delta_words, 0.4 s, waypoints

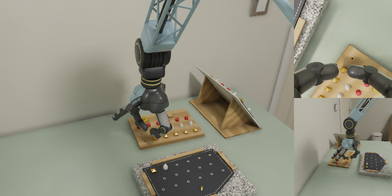R 5 563 727, -3 100 3, -76 -4 65, 13, tips 0 -19 158, 30 123 158, 0 17 160, -30 124 157. Camera 640, 0 52 86, 100 0 0

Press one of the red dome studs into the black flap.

R left 36 down 16 away 101 tipaway 1 ccw 23 tipleft 1 open 1t500500500i500501499m500500500r500500500
